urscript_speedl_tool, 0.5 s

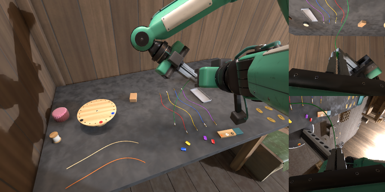R 161 250 417, 80 56 -21, 58 -64 50, 2. L 170 238 389, -13 54 83, -99 -9 -10, 5. Camera 540, -1 61 79, 100 2 0

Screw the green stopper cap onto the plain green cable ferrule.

speedl(in_tool([0.000, 0.000, 0.000, 0.00, 0.00, 0.00]), a=5) # right
rq_move(255) # right
speedl(in_tool([0.000, 0.000, 0.000, -0.01, 0.00, 2.02]), a=5) # left
rq_move(187) # left
